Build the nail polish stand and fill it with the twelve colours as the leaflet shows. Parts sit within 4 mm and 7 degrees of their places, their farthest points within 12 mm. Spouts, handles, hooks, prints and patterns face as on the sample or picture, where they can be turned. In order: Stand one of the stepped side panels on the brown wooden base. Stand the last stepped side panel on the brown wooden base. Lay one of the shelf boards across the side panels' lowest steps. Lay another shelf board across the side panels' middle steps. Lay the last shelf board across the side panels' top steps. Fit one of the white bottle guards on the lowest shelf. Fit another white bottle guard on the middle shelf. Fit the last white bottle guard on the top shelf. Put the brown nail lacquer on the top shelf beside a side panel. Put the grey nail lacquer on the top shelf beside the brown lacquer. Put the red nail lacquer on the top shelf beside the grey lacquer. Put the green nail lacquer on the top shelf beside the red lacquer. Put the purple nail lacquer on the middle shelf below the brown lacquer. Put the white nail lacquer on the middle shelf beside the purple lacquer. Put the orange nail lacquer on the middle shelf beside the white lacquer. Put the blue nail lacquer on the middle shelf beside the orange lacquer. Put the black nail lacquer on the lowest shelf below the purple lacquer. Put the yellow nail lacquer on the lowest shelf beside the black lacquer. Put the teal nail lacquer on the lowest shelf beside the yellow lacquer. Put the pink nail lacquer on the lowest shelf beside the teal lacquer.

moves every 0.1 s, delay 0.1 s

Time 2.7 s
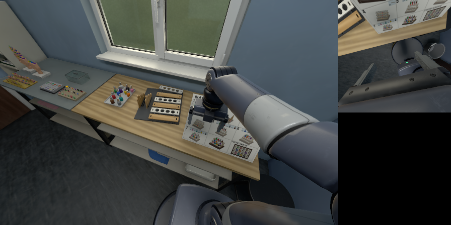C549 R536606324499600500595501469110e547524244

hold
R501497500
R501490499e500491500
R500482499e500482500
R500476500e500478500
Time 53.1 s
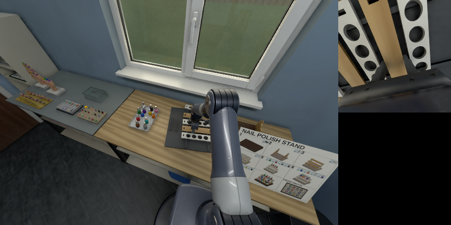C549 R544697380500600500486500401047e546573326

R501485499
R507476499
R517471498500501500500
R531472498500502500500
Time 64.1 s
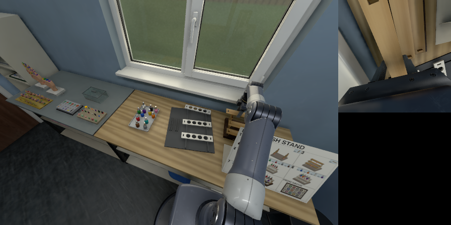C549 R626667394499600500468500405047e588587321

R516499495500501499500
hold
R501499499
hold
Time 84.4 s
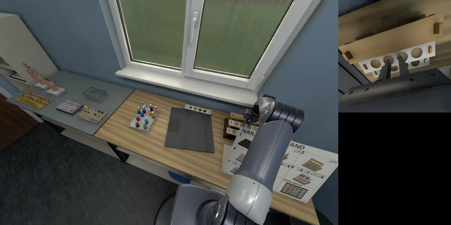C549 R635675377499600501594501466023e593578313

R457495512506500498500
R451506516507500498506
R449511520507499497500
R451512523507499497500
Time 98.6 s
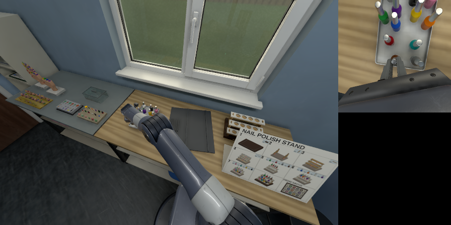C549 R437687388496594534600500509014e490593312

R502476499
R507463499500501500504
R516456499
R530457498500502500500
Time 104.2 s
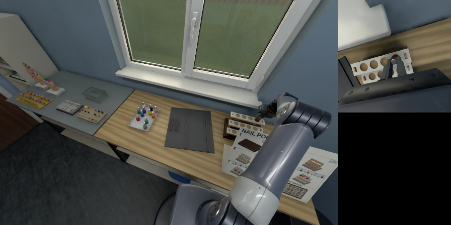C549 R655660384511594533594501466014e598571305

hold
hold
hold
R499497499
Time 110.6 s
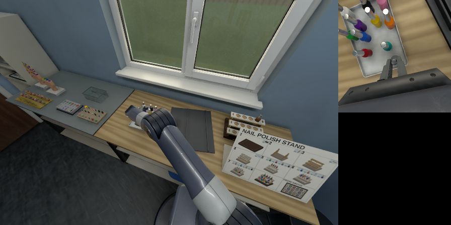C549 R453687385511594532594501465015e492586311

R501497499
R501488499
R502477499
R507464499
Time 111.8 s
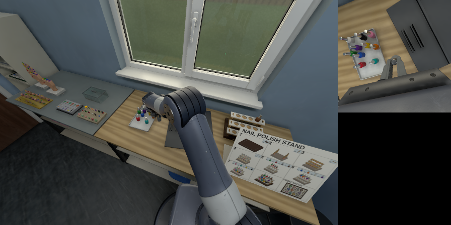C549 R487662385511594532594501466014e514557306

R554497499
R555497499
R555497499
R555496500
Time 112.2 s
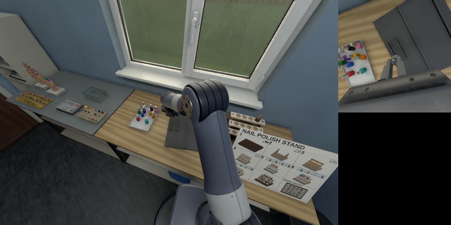C549 R510661386511594532594501466014e526551306

R554496500
R554497499
R553497499
R554497499
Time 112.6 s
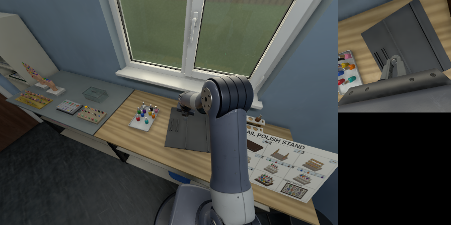C549 R534660386511594532594501466014e538548305

R555497499
R555496499
R554497499
R554497499
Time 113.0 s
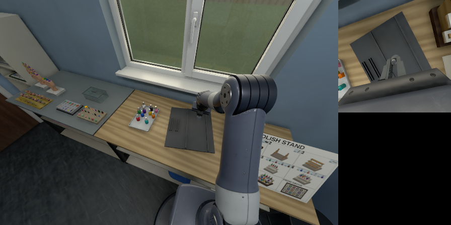C549 R554659387511594533594501466014e546547305

R555497499
R554497499
R554497499
R554496499
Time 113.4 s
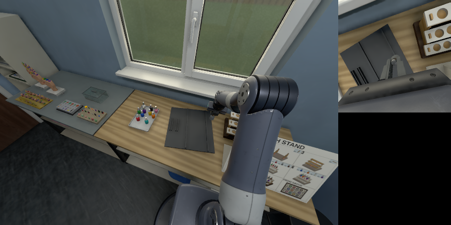C549 R581658387511594533594501466014e561548305

R554496499
R553497499
R553497500
R554497500
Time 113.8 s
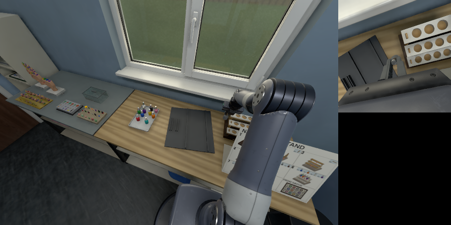C549 R604657387511594533594501466014e572552305

R554497499
R554497499
R554497499
R552497499
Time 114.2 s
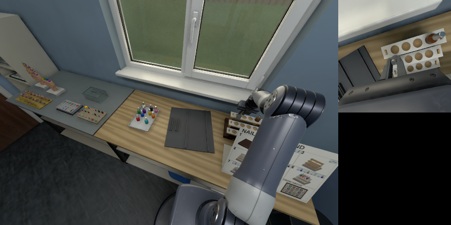C549 R625656388511594533594501466014e581556305

R547497499
R537497499
R525498499
R512498500
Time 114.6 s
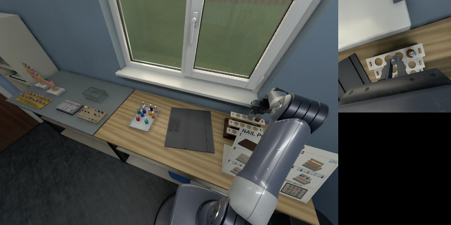C549 R644656388511594533594501466014e592566306

hold
hold
R499499499
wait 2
R499499499
R498499499
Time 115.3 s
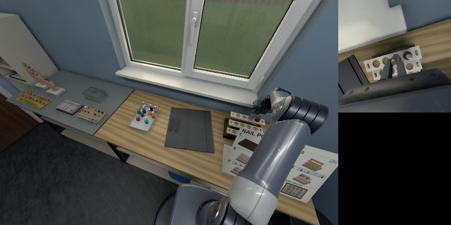C549 R645656388511594533594501466014e593566306

hold
hold
hold
R500506499
R501512500501500500500
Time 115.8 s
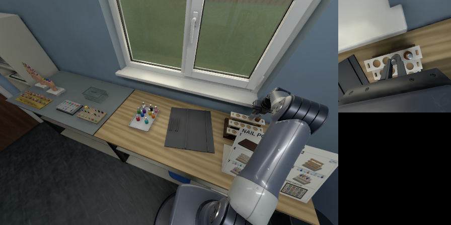C549 R645656388511594533594501466014e593566306

R501513500
R500509499
R499505498
R500502499500500500514
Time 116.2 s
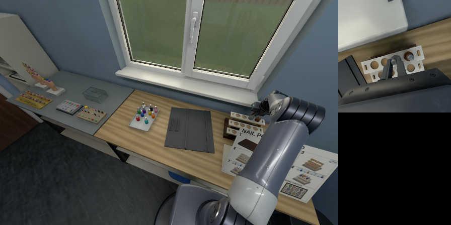C549 R645661388511594534594501466014e594568307

hold
hold
hold
R499497499
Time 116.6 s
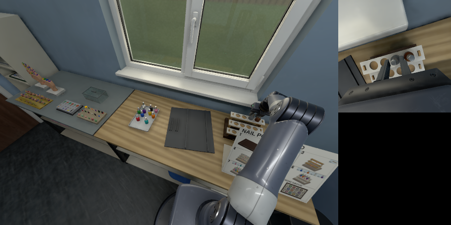C549 R645662388511594534594501466028e594569307

R499492499
R499485499
R500478499
R500474499
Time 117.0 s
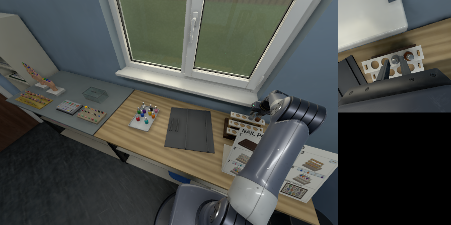C549 R645658388511594534594501466028e593567306

R500477499
R500484499
R500492499
hold
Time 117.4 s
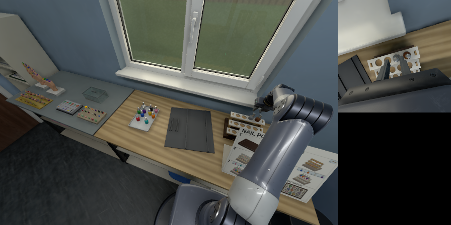C549 R645649388511594534594501466028e592564305

R499499499
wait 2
B500508500
B500521500
B501536500
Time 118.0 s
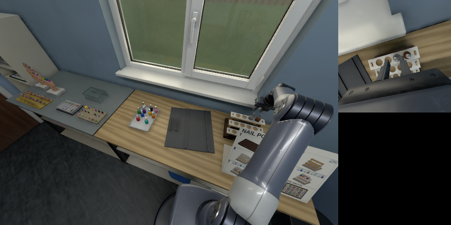C549 R645649388511594534594501466028e591563305

B501547500
B501555500
B501559500
B501558500
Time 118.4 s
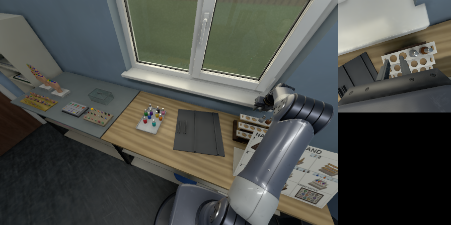C549 R645649388511594534594501466028e588563306

B501553500
B501545501
B501533501
B501518500
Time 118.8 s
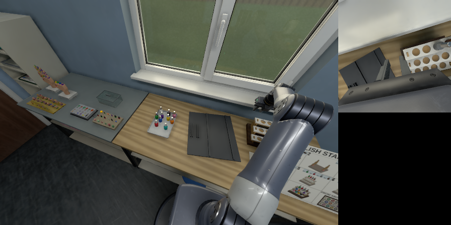C549 R645649388511594534594501466028e592563304

hold
hold
hold
hold
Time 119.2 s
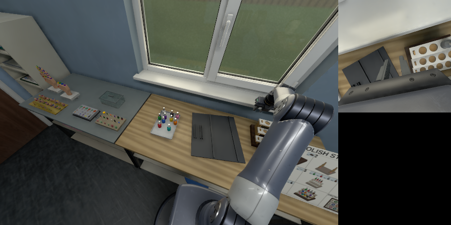C549 R645649388511594534594501466028e592563304

hold
hold
R500499499
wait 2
R498492499
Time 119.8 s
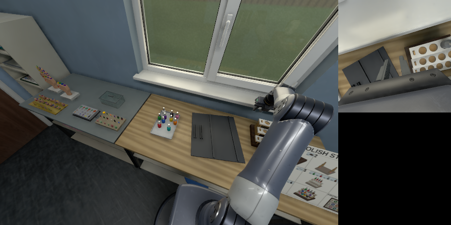C549 R645649388511594534594501466028e592563305

R494487499
R482489499
R469495499
R457501499
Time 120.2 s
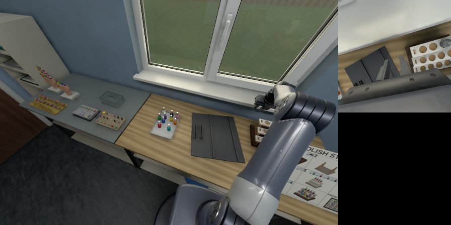C549 R640645388511594534594501466028e587558303

R449506499
R445510499
R445511498
R446510498
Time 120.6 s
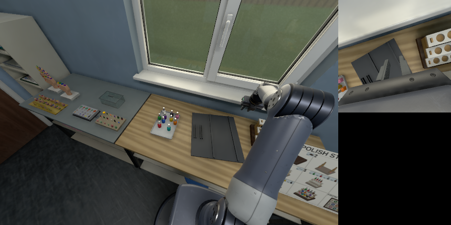C549 R618649388511594534594501466028e576551302

R445510499
R446511499
R446511498
R446511498
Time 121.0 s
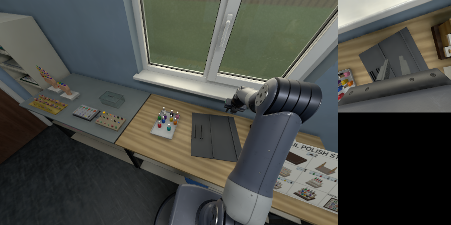C549 R594654387512594533594501466028e565547303

R446511499
R445511499
R447510499
R446511499
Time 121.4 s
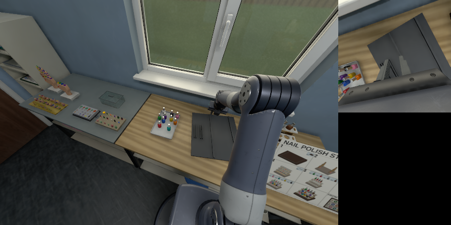C549 R571659387512594533594501465028e554547305

R446511499
R446511498
R446511498
R446511499
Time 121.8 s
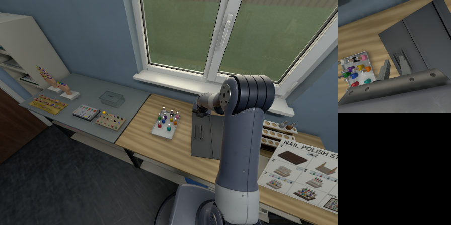C549 R550663386512594533594501465028e545548307

R447511499
R446511499
R447511499
R447510499500500500500
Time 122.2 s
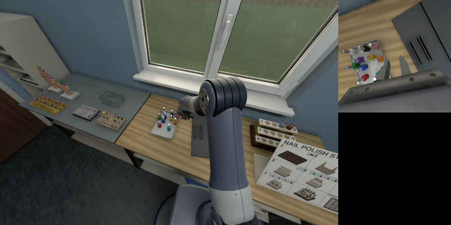C549 R523669386512594533594501465028e529553310

R447511499
R447511499
R447511499
R449510499
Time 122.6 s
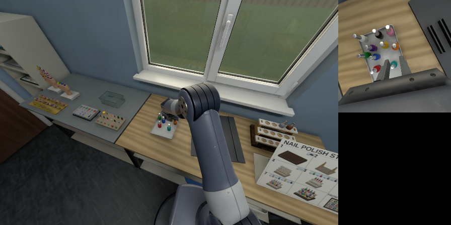C549 R502674386512594533594500465028e519559311

R452509499
R462507498
R476504499
R488502499
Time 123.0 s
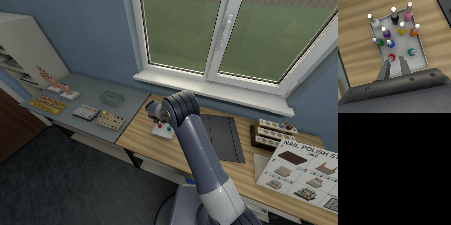C549 R482678385512594533594500465028e508566311

hold
hold
hold
hold
hold
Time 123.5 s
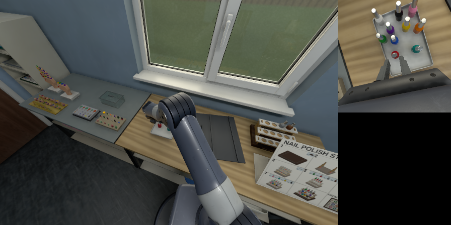C549 R479679385512594533594500465028e506568311

R502499500
hold
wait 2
R502508502499500500500
R503516505
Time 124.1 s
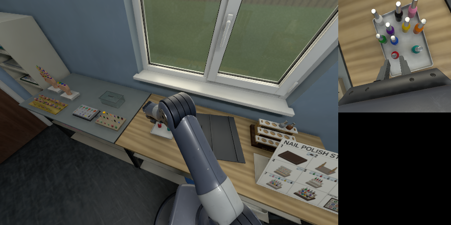C549 R479679385512594533594500465028e507568311

R503520507
R503516506
R502509503
R501502500
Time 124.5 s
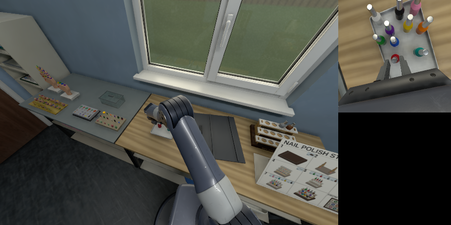C549 R480686388512594532594500465028e506574315

hold
hold
R500499499500500500481
hold
